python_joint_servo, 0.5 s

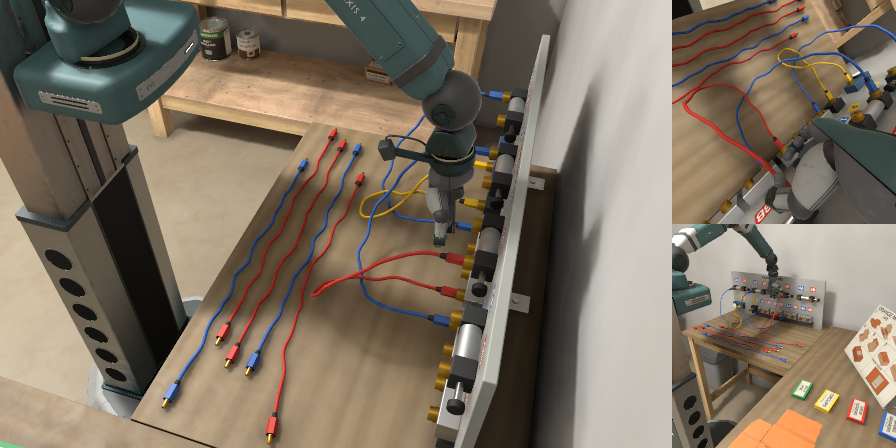R joints 7 55 77 39 -104, 665 -116 215, 18 -61 -77, 0 78 -62, 11, tips 17 28 107, 17 66 107, 6 43 72. Torso joints 862. Base. Camera 694 -741 874, -21 67 -71, 95 30 0
arm.servo_j([0.130, 0.960, 1.347, 0.687, -1.810])
arm.gripper.move(0.011)
arm.move_thumb(0.017, 0.028, 0.107)
arm.move_index(0.017, 0.066, 0.107)
arm.move_middle(0.006, 0.043, 0.072)
torso.move(0.862)
base.move(0.000, 0.000, 0.000)

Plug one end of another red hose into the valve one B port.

arm.servo_j([0.006, 0.816, 1.696, 0.382, -1.403])
arm.gripper.move(0.012)
arm.move_thumb(0.017, 0.027, 0.106)
arm.move_index(0.017, 0.066, 0.108)
arm.move_middle(0.006, 0.043, 0.074)
